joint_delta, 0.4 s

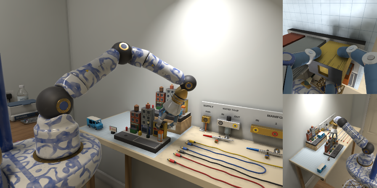R joints -1 55 -47 82 55 88 60, 525 -128 883, -9 47 -88, -47 -80 -38, 38, tips 0 -26 146, 22 11 145, -26 16 147. Torso joints 502. Base. Camera -205 -575 1206, 77 61 -19, 62 -78 1

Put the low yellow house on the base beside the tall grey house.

R495493499517502485488504t500497500i502501500m498501500 B500500500
